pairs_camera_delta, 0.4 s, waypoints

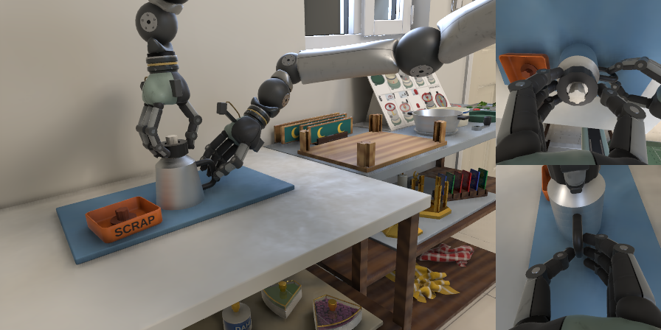R -72 15 781, -58 79 -21, -57 -21 79, 11, tips 0 -14 144, 23 15 146, 0 15 147, -23 15 146. L -152 -41 712, 7 96 29, 78 -23 57, 57, tips 0 36 145, 23 -31 146, 0 -38 147, -23 -29 146. Base. Camera 293, -8 -95 -29

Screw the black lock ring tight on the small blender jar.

R: position x=+0 y=-1 z=+1 rotation rx=+0.1 ry=+0.0 rz=+0.0 grip=+19 thumb thumb_x=+0 thumb_y=-11 thumb_z=-1 index index_x=+0 index_y=+11 index_z=+0 middle middle_x=+0 middle_y=+12 middle_z=+0 ring ring_x=+0 ring_y=+11 ring_z=+0 | L: position x=+1 y=+1 z=-1 rotation rx=-0.1 ry=-2.5 rz=-1.0 grip=+22 thumb thumb_x=+0 thumb_y=+13 thumb_z=+0 index index_x=+0 index_y=-17 index_z=+0 middle middle_x=+0 middle_y=-11 middle_z=-1 ring ring_x=+0 ring_y=-16 ring_z=+0 | base forward=+0 left=+0 turn_left=+0.0
